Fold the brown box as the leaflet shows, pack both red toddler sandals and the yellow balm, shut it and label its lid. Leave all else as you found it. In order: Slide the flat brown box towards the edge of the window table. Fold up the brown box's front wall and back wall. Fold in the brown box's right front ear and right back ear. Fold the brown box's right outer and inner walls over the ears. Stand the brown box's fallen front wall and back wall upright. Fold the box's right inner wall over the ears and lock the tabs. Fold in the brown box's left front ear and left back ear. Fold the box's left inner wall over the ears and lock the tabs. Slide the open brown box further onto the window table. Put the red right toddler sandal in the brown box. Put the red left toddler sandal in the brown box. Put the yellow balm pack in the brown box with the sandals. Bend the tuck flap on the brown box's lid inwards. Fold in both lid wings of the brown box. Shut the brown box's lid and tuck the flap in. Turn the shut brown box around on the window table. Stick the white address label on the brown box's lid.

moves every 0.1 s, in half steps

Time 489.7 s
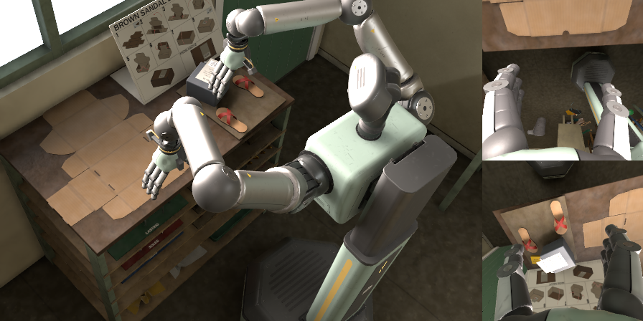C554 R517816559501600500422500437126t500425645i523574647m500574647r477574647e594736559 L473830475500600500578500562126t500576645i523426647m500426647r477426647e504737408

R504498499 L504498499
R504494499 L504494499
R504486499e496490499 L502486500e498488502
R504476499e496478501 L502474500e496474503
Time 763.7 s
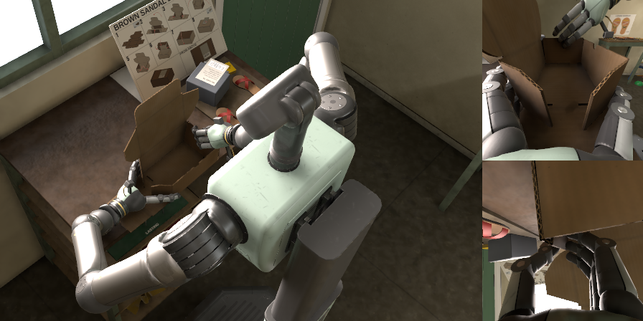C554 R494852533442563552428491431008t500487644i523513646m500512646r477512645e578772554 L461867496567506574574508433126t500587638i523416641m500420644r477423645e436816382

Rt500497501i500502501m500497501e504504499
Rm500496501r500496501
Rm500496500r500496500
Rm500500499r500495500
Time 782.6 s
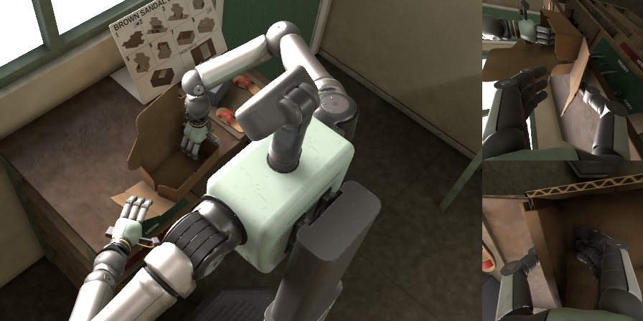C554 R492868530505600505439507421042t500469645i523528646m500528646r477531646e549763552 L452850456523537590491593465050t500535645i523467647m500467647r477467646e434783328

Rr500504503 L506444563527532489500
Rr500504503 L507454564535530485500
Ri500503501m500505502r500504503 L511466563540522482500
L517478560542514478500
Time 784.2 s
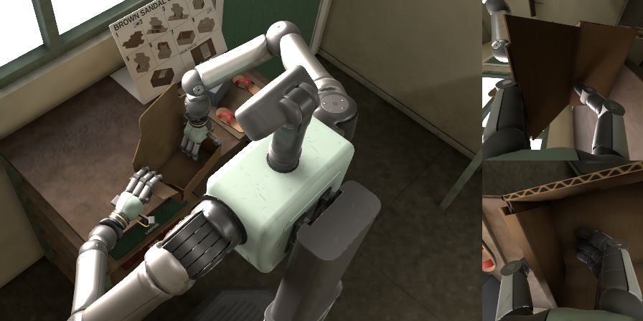C554 R492868530505600505439507421045t500469645i523530647m500532647r477531647e549763552 L459850484553498585501600502038t500528644i523471646m500473646r477468646e435809355

Rt500502500i500499500m500500501r500501501 L504502502t500498500i500502500m500502500r500504500
R511516503500496497500t500505500i500495500m500495500r500495500 L503498500501500499500t500504501i500496501m500496501r500498500
R514514506499492499500i500495500m500495500r500495500 L503494497504500496500t500517502i500485501m500484501r500487501
R514510506497492500500t500505500i500495500m500495500r500495500 L502492496507500496500t500525502i500478501m500476501r500481501
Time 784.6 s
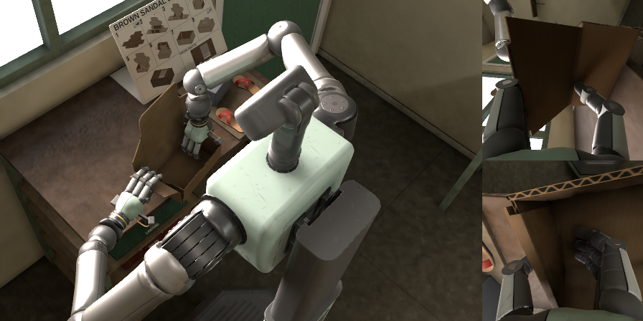C554 R492868531504600504441505420039t500472645i523527646m500528646r477527646e550763553 L459850483553497585501600503039t500529644i523470646m500471646r477468646e435810355

R511506506496492501500t500505500i500496500m500496500r500496500 L502492496506500497500t500525500i500481500r500481500
R508504503494490503500t500505500i500496501m500496501r500497501 L502488496506500497500t500520498m500486499r500485498
R508500503496490504500t500505500i500496501m500497501r500497501 L500488494506500495500t500515498i500495499m500494499
Rt500505500i500496501m500497501r500497501 L500488494506500495500m500498499r500498499
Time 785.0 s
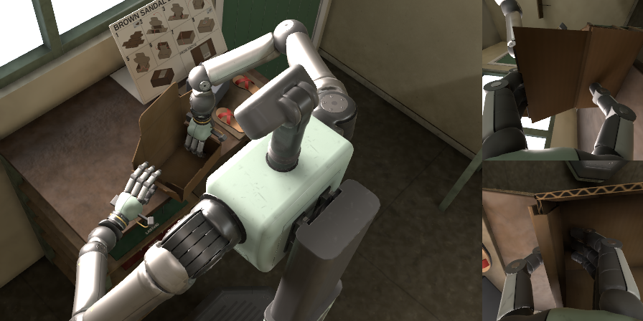C554 R494868532501600500447500415027t500478645i523521647m500522646r477521646e555763554 L458847482553491584505600508090t500556644i523449647m500448647r477445646e436810354

R504500502t500505500i500495500m500495500r500496500 L503486494506500497500r500502500
R504500502t500505500i500495500m500495500r500495500 L500484494504500499500t500502500r500503501
Rt500499500i500495500m500495500r500495500 L500486494503500497500t500499500
R503500500i500495500m500495500r500496500 L502486496504500496500t500497500
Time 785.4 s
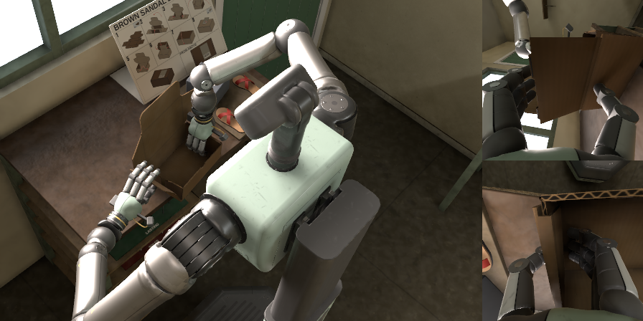C554 R494868532501600500447500415017t500481645i523515647m500516646r477516646e556762554 L458844481553487584507599511095t500561644i523448646m500448646r477447646e436810353

R503500500i500495500m500495500r500496500 L502484496506500497500t500495500r500501500
Ri500495500m500495500r500496500 L502484496504500499500t500495501
R504500502i500495500m500496500r500496500 L499486496504502499500t500495501
R503500500500506500500i500495500m500496500r500496500 L496494501503506497500t500495501
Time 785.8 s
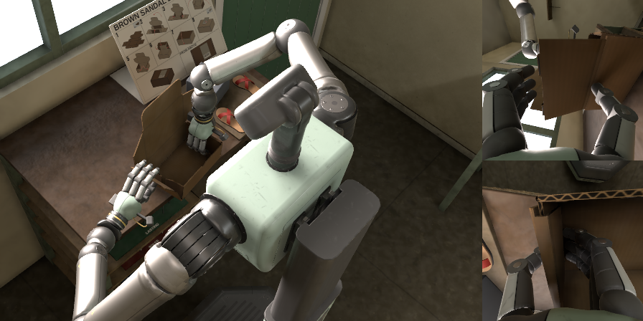C554 R495868533501600500447500415014t500479645i523509647m500510646r477511646e556762554 L458841481553484583508599514091t500557644i523448646m500448646r477448647e436809352

R501500499500510500500i500495500m500496500r500496500 L493498507501510499500t500495501
R500500500500512500500m500496500r500496500 L490498509500512500500
R500500500500512500500m500496500r500496500 L487498509500512500500t500497501
R501500499500514500500i500501500m500500501r500499500 L490498509500512500500
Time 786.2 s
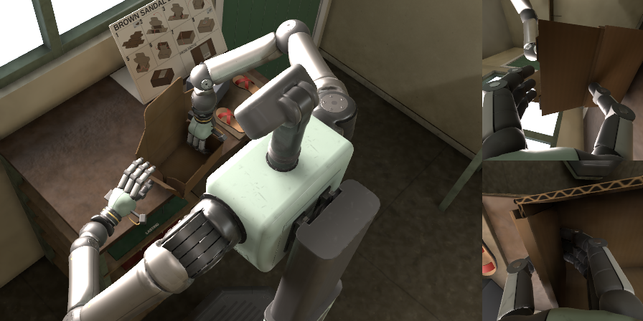C554 R494868533501600500440500420010t500479645i523504646m500506646r477507646e556763554 L455841482559483579510599514087t500553645i523448646m500448646r477448647e433809358

R504500499500514500500t500509497i500497499m500498499r500498499 L490498509500514500500
R504502499500512500500t500519493i500492497m500494497r500494497 L490498509500514500500
R501502499500510500500t500525489i500488494m500490495r500489495 L491498508500512500500
R501500499500508500500t500522490m500490495r500489495 L497498506
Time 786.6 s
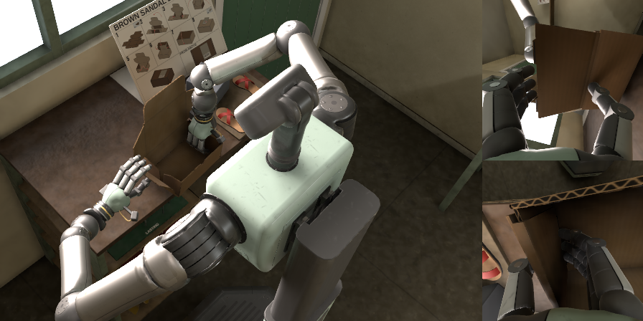C554 R495868533501600500434500425005t500482644i523502646m500505646r477507646e556764554 L453841484566483573512598513086t500552645i523448646m500448646r477448647e429807365

Rt500522490i500489495m500489495r500488495 L499498501t500500499
Lt500501499
hold
Ri500488494
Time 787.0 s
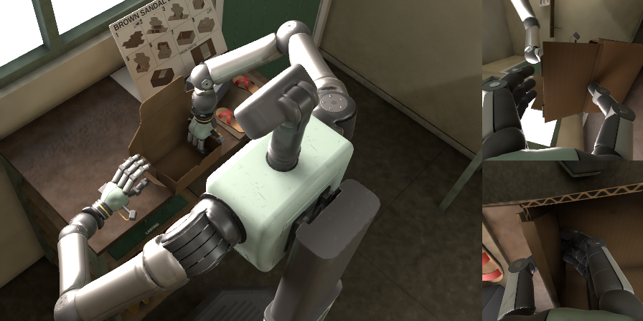C554 R495868533501600500432500427004t500482644i523502646m500504645r477505645e557764554 L453840484567483572512598513087t500553645i523448646m500448646r477448647e429807366

Lt500501500
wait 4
R503498500 L504498499
Lt500500501
hold
hold
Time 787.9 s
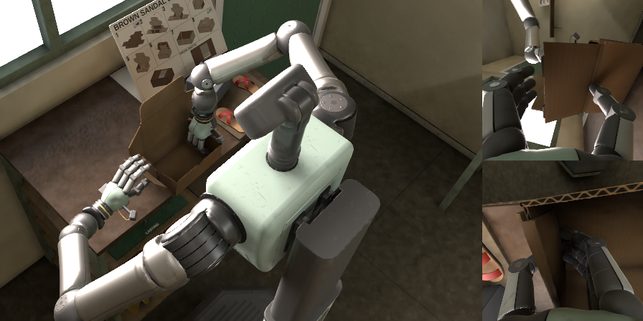C554 R495868533501600499432500427004t500482644i523502646m500504645r477505645e557764554 L453840484567483572512598513088t500554645i523448646m500448646r477448647e429807366

R499500493 L500494497503500500500t500496500i500504500m500504500r500504500
R495500488 L499490496506498497500t500495500i500505500m500506500r500505500
R491498487 L497488494506498495500i500506500r500505500
R492498488 L499488496506498495500t500496500r500504500
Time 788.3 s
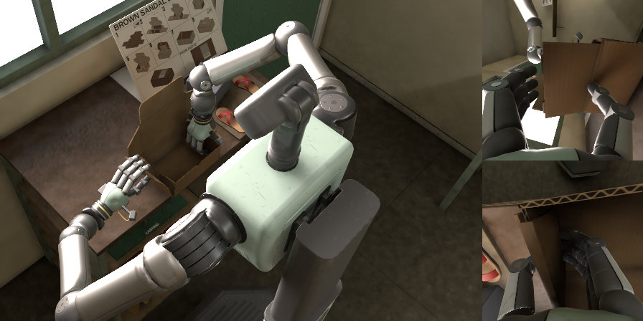C554 R494868531501600499432500427004t500482644i523502646m500504645r477505645e555764554 L452839484566479572514598515080t500551645i523453646m500453646r477452646e430807365

R492500488 L499490496504496496500
R492500488 L499490496504496496500t500497500
R494500487 L499490496506498495500t500501500i500501500m500502500r500501500
R492500488m500491496r500491496 L502490496506498495500t500495500i500504500m500505500r500504500
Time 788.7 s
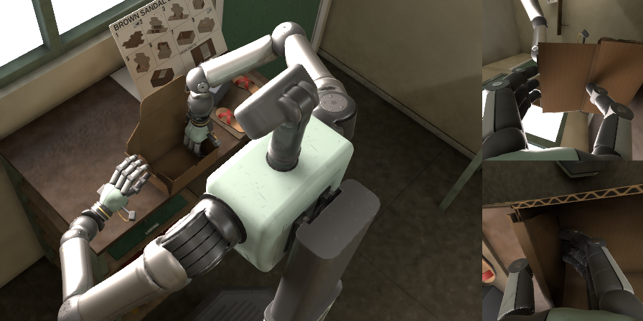C554 R492868529501600499432500427004t500482645i523502645m500503645r477504645e553765553 L451837483564475573516597519077t500549645i523454646m500454646r477454646e431809364

R495500491 L503492500506498495500t500485499i500510500m500510500r500509500
L507494505506500495500t500474497i500515499m500514499r500515499
L510496508504500496500t500475496i500515499m500514499r500514499
L510496508504500496500t500478495i500516498m500515498r500516498
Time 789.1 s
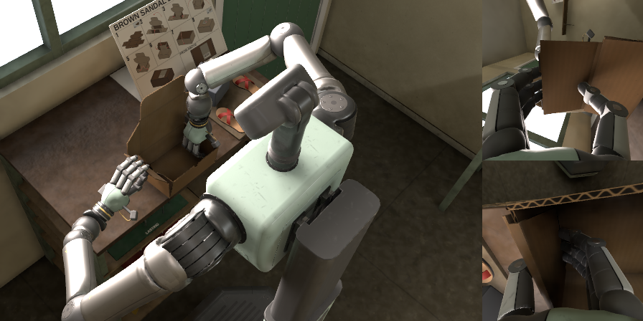C554 R491868528501600499432500427004t500481645i523501645m500503645r477504645e552765553 L452836484562470573519595523046t500531643i523466646m500466646r477465646e433811364

L510496508507500496500t500488498i500512499m500512499r500513499
L508498506507500496500t500496500i500509499
L506508503t500501502i500506500m500505501r500506500
L503516500t500502502m500503501
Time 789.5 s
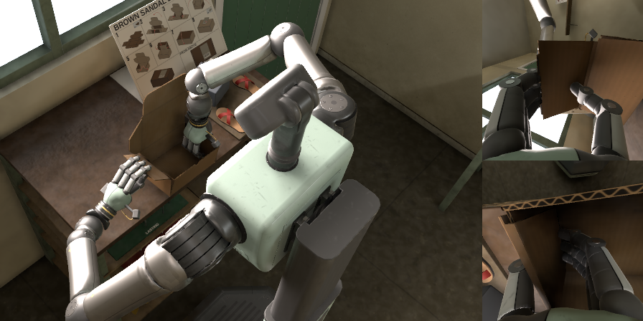C554 R491868528501600499432500427004t500481645i523501645m500503645r477504645e552765553 L453836485561467572521594526027t500522642i523477645m500477645r477476645e434812366

L501520499t500503502i500502501r500503501
L501522499t500503502i500501501m500501501r500502501
L501522499t500503501i500500501m500499501r500501501
L503522497t500500501m500499500r500501500
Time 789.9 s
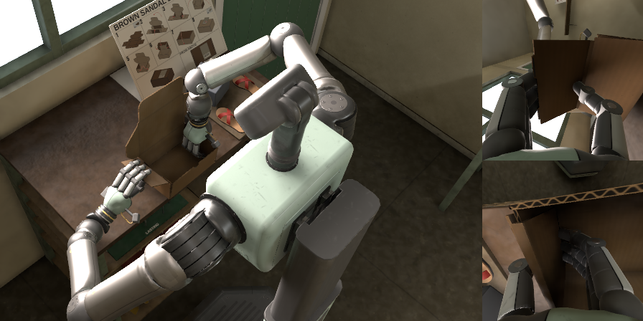C554 R491869528501600499432500427004t500481645i523501645m500503645r477504645e552765553 L452841485561467571521594526031t500526644i523478646m500478646r477476647e434813369

L503520500497500503500t500499500
R501498499t500523489i500489494m500493497r500492497 L504518502494500505500t500497499m500501499
L504518502493500507500
L504516502490500507500t500494498i500504499m500504499r500504499
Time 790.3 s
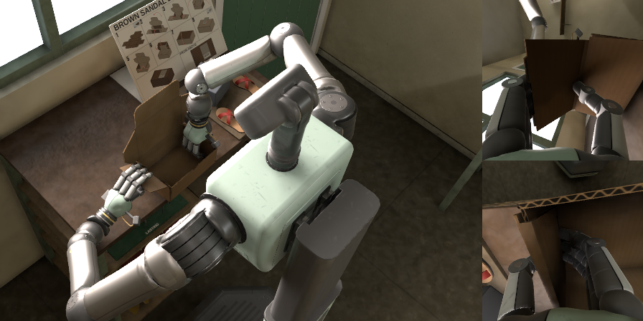C554 R491869528501600500432500427004t500482645i523501645m500503645r477505646e552765553 L453846485563472573518596522030t500526644i523477647m500478646r477476647e434813370

L506512503484496512500t500487497i500508498m500507499r500508498
L508512503478492517500t500480493i500512496m500511497r500512496
L508512503476490519500t500484495i500509498m500508498r500510498e484474471
L508510503478492517500t500491498i500506499m500506499r500508499e483476478
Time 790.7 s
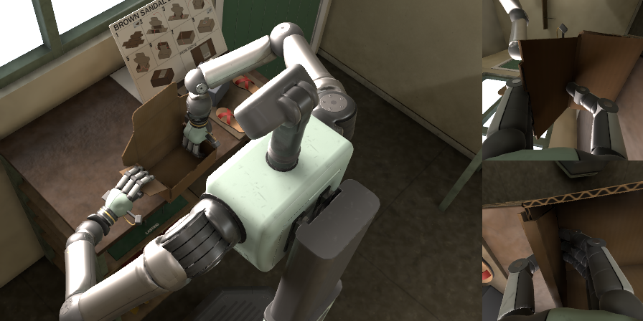C554 R491868528501600500432500427004t500482644i523502645m500503646r477505646e552765553 L453850485561490579506600508008t500513640i523487644m500487644r477485644e431808364

L506506503487496512500t500499501e491486490
Rm500492496r500490495 L504502502496498504500t500501502i500501501m500502501
Lt500503502m500500501r500501501
L501498499500500500500t500503502i500499501m500499501r500499501
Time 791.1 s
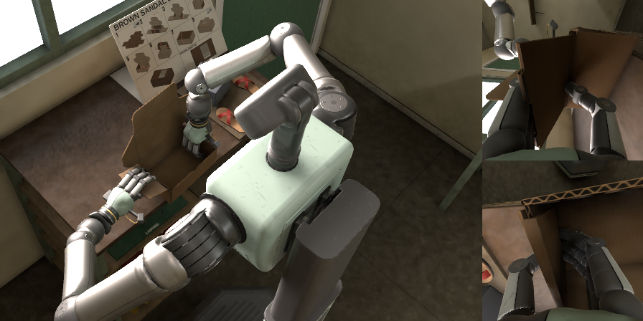C554 R491869528501600499432500427004t500482644i523502645m500504646r477505646e552765553 L454851486560499580501600501006t500513642i523489645m500489644r477488644e430807362

Lt500503502i500499501m500499501
Lt500503502m500498501r500499501
L503498500501500499500t500502501m500499501
L503494497504502496500t500500499m500501500
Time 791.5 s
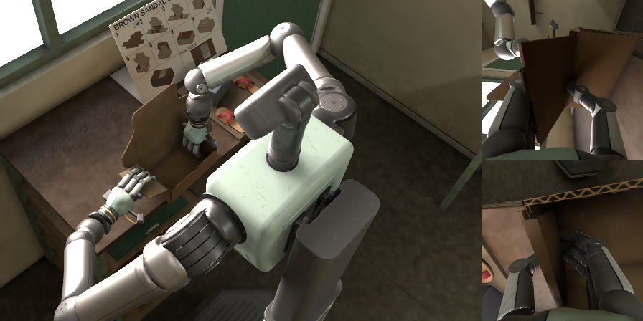C554 R491868528501600500432500427004t500482644i523502645m500504646r477505646e552765553 L454851486560499580501600501011t500516643i523488645m500488645r477486646e430806362

L502488493507504493500t500499499i500500499m500501499r500501499
L502486490509504495500t500499499m500500499r500500499
L502486490509502495500t500500499i500499499m500499499
L502484490509502492500i500498500m500498500r500499500
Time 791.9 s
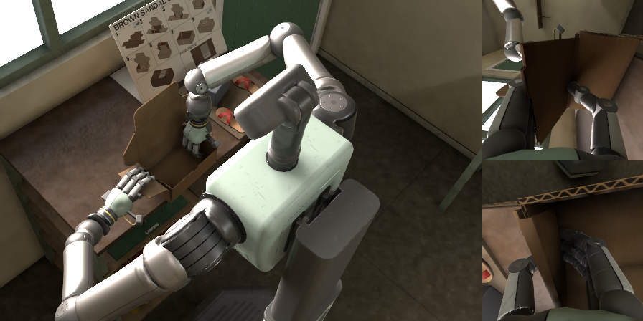C554 R491868528501600499432500427004t500482644i523502645m500504646r477505646e552765553 L454848484561492579505600507011t500517643i523488645m500488645r477486645e430807362

L500484492509504492500t500502499i500496500m500496500r500497500
L500484494507502496500t500507501i500489501m500490501r500490501
L503484497t500514502i500483502m500486502r500485501
L503486497503500497500t500520502i500480502m500484502r500480501
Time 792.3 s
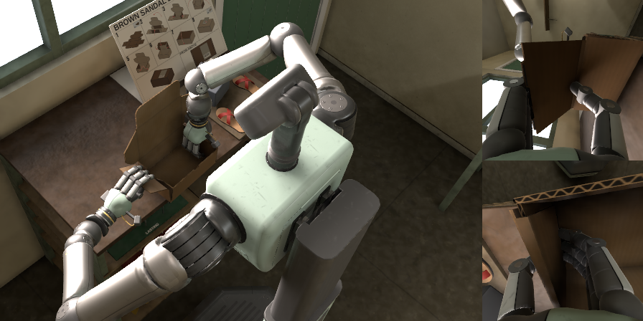C554 R491868528501600499432500427004t500482644i523502645m500504646r477505646e552765553 L453845483562486577508599511026t500524643i523478646m500480645r477478646e431807361

L500484497t500523501i500480501m500485501r500479500
L499484496t500524499i500485500m500486500r500487500
L500484497501500499500t500524498i500490500m500487500r500491500
L501486499503500497500t500523497i500492500m500487500r500493500
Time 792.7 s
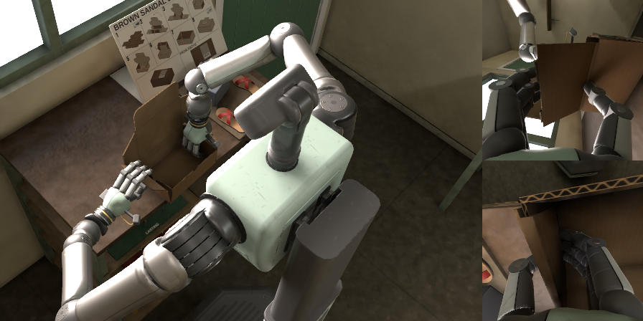C554 R491868528501600499432500427004t500482644i523502645m500504646r477505646e552765553 L453842482562485577509599512062t500545644i523460647m500465647r477460646e431807360

L501484499503500497500t500521497i500492500m500488500r500491500
L506474500504500496500t500516498i500493500m500490500r500492500
L510466505507500496500t500509499i500495500m500494500
L512462508509500495500t500502501
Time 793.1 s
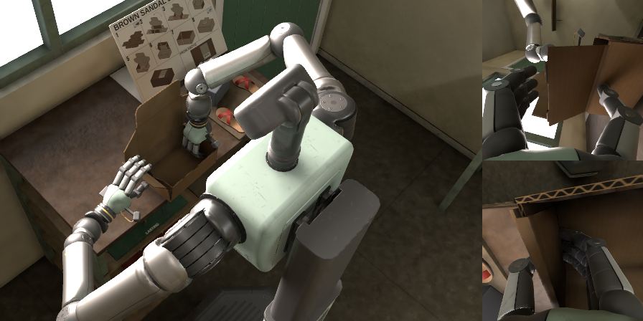C554 R491868528501600500432500427004t500482644i523502645m500504646r477505645e552765553 L453836482561481577512598515100t500569641i523451647m500451647r477451646e431807359

L514464509507500493500t500489503i500502500m500502500r500502500
L514480512506500495500t500480503i500506500m500506500r500506500
L514498512506500497500t500477503i500509500m500509500r500510500
L514504512504500496500t500483501i500511500m500511500r500512500
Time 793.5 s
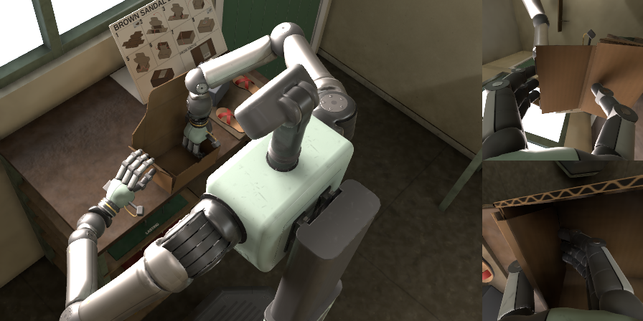C554 R491868528501600500432500427005t500481645i523501645m500503645r477504645e552765553 L456832485561475576515597519081t500554644i523455647m500455647r477455646e432809360

L515506513504500496500t500490501i500498500m500512500r500512500
L516506515504500496500t500494500m500512500r500512500
L515506513504500496500t500496500m500512500r500512500
L515508513504500496500t500495500m500512500r500512500
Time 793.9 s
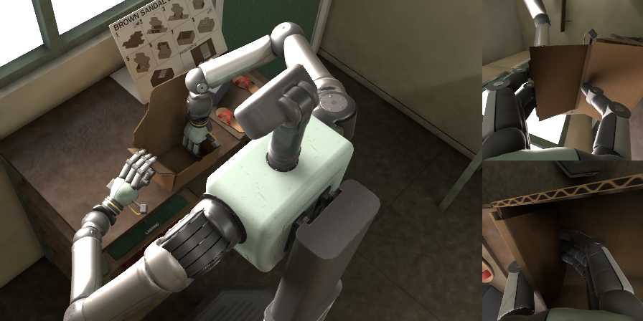C554 R491868528501600499432500427005t500481645i523501645m500503645r477504645e552765553 L458833487560472575517596522053t500539644i523454647m500468647r477468647e434811363

L516508515504502496500t500495501m500512500r500498500
Ri500490495m500494498r500492497 Lt500501501i500500499m500501500r500501500
L508502506501500499500t500499500i500503500m500501499r500502499
hold
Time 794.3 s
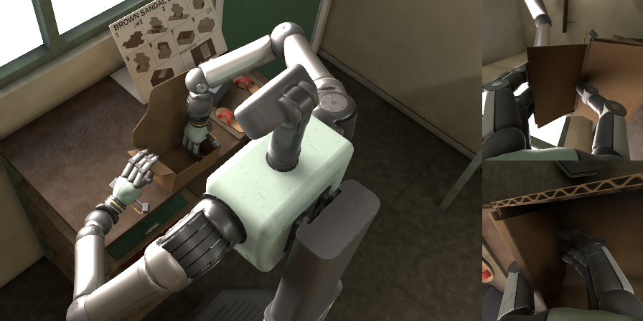C554 R491868529501600499432500427005t500481645i523501645m500503645r477504645e553765553 L459834489560470574519595523040t500531644i523454646m500473647r477471647e435813365

Lm500501499
Lt500501501i500502500
Lt500497501i500505500m500505500r500505500
Lt500496501i500505500
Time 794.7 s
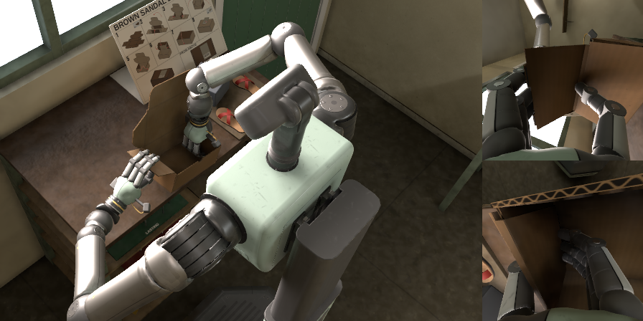C554 R491868529500600499432500427005t500481645i523501645m500503645r477504645e553765553 L459834489560470574519595524038t500529643i523457647m500474646r477474646e435813366

Lt500495500i500506500m500506500r500506500
Lt500494499i500506499m500507499r500506499
Lt500492498i500506499m500507498r500507499
Lt500493499i500506500m500507499r500507499
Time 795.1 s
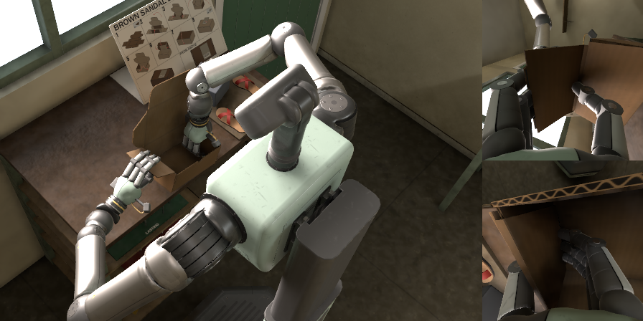C554 R491868529500600499432500427005t500481645i523501645m500503645r477504645e553765553 L459834489560470574519595524026t500524643i523464646m500480646r477480646e435813366

Lt500493499i500505500m500506499r500506499
Lt500493499i500504500
Lt500493499i500504500m500504500r500504500
Lm500504500r500504500
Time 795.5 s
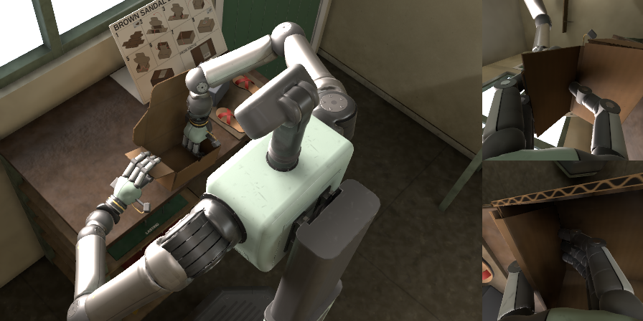C554 R491868528500600499432499427005t500481645i523502645m500503645r477505645e553765553 L459834489560470574519595524016t500519642i523469646m500485645r477485645e435813366

Rt500524488m500493497 Li500503500m500504500r500504500
Lt500495499i500503499m500505499r500504499
Lt500495499r500504499
Li500503500r500503500
